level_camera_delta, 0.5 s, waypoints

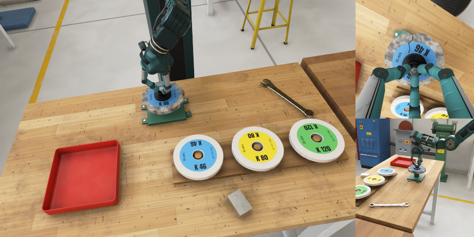R -104 573 606, 0 100 0, 100 0 6, 15, tips 0 -17 151, 14 8 152, -12 7 152. Base. Camera 697, -7 77 63, 100 9 0

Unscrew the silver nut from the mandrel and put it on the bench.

R499500501499372500487t500500499i500500500m500500500 B500500500
